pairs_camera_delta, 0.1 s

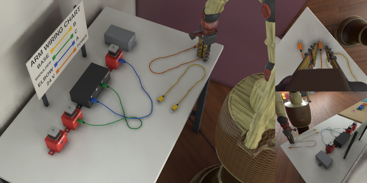R 329 -181 2000, 1 60 80, 38 74 -56, 31. Base. Camera 2338, -1 -60 -80

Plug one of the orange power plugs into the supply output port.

position x=+1 y=+0 z=+0 rotation rx=-0.1 ry=+0.3 rz=+0.4 grip=-31 | base forward=+0 left=+0 turn_left=+0.0
